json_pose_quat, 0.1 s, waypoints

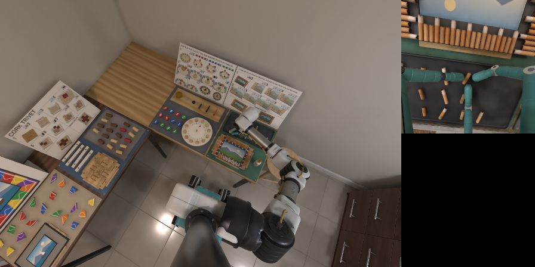R 550 -48 -11, 0 0 -100, 45 89 0, 18, tips 0 -16 167, 13 8 167, -13 8 168. Camera 29 16 1178, 33 15 -93, 39 -92 0
{"arm": {"position": [0.550, -0.048, -0.011], "rotation": [0.001, -0.232, -0.973, -0.002], "gripper": 0.018, "thumb": [0.000, -0.016, 0.167], "index": [0.013, 0.008, 0.167], "middle": [-0.013, 0.008, 0.168]}}

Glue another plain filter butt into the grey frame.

{"arm": {"position": [0.550, -0.048, -0.017], "rotation": [-0.003, -0.230, -0.973, 0.000], "gripper": 0.019}}
